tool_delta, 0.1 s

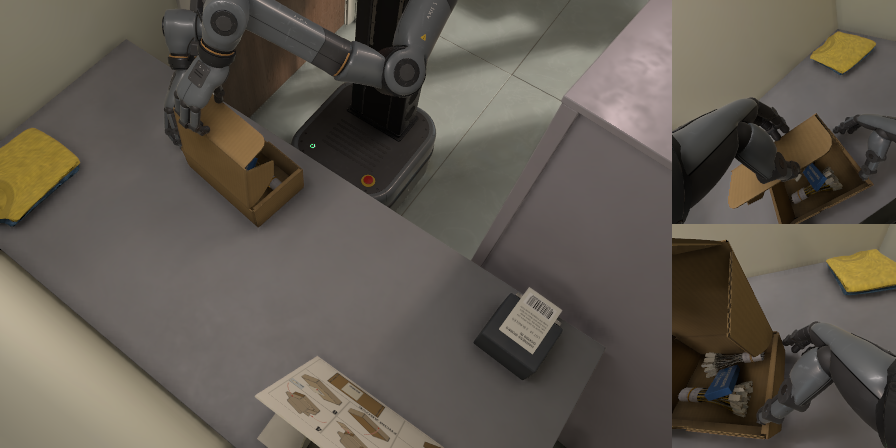R -295 1074 782, 55 73 -42, -79 28 -55, 96, tips 20 -13 121, 29 107 123, 6 107 125, -18 107 121. L -242 897 700, 7 99 15, 68 -16 71, 48, tips 17 -16 124, 27 -81 125, 6 -79 126, -15 -78 121. Base. Camera 1146, 1 89 45, 100 -1 0

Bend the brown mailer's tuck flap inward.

R493502507498498498492t497506501i500500500m500500500r500500499 L500491486498501500498t500499500i500503500m500501499r500500500 B500500500
